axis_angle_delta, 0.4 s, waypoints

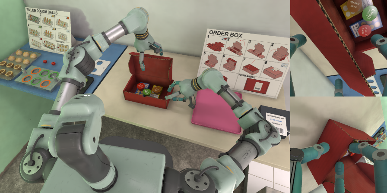R 531 -109 878, 10 71 -69, 9 69 72, 41, tips 0 -28 146, 24 17 147, -24 16 147. L 645 26 1025, 25 -4 -97, -96 14 -26, 124, tips 0 70 147, 61 -35 146, -60 -35 146. Base. Camera -82 -161 1593, 62 19 -76, 20 -98 -8

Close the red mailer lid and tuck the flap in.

right position: 0.0 0.0 -1.7; rotation: -0.90 0.42 0.09 2.0; gripper: 2.6; thumb: 0.0 0.0 0.0; index: -0.3 -1.7 -0.3; middle: -0.2 -1.5 -0.1
left position: -2.7 0.2 -2.3; rotation: 0.21 0.97 0.13 1.7; gripper: 12.4; thumb: 0.0 0.0 0.0; index: 0.0 0.0 0.0; middle: 0.1 0.0 0.1
base: 0.0 0.0 0.0
